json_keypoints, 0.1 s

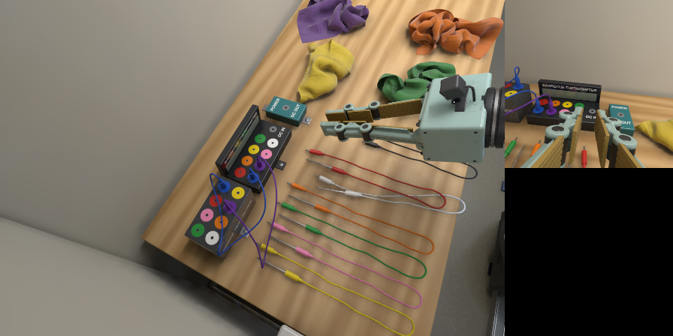R 901 292 140, 90 5 -43, 3 -100 -5, 21. Base. Camera 824 655 615, 34 -36 -87, -87 -47 -14
{"arm": {"points": [792.2, 285.6, 191.7, 899.9, 312.0, 141.5, 901.1, 271.1, 139.3]}, "base": [0.0, 0.0, 0.000]}

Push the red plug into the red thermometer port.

{"arm": {"points": [790.7, 288.3, 130.9, 899.6, 313.0, 82.5, 901.1, 272.1, 82.3]}, "base": [-0.1, 0.1, 0.000]}
